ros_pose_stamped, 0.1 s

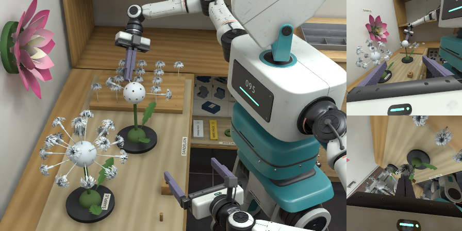R 325 -543 989, 39 62 -68, -91 14 -39, 1. L 360 79 1064, -1 -98 -17, -100 1 0, 128. Base. Camera 781 881 1924, -33 -73 -60, -91 41 1
right_pose: {position: {x: 0.3249, y: -0.5427, z: 0.9893}, orientation: {x: -0.648, y: 0.648, z: 0.090, w: 0.389}}
right_gripper: {position: 0.0008}
left_pose: {position: {x: 0.3603, y: 0.0791, z: 1.0639}, orientation: {x: 0.538, y: -0.545, z: 0.451, w: 0.458}}
left_gripper: {position: 0.1280}
base: {forward: 0.0000, left: 0.0000, turn_left: 0.000}

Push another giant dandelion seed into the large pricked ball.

right_pose: {position: {x: 0.3260, y: -0.5341, z: 0.9880}, orientation: {x: -0.647, y: 0.650, z: 0.090, w: 0.388}}
right_gripper: {position: 0.0000}
left_pose: {position: {x: 0.3604, y: 0.0789, z: 1.0638}, orientation: {x: 0.537, y: -0.545, z: 0.452, w: 0.459}}
base: {forward: -0.0001, left: 0.0000, turn_left: 0.000}
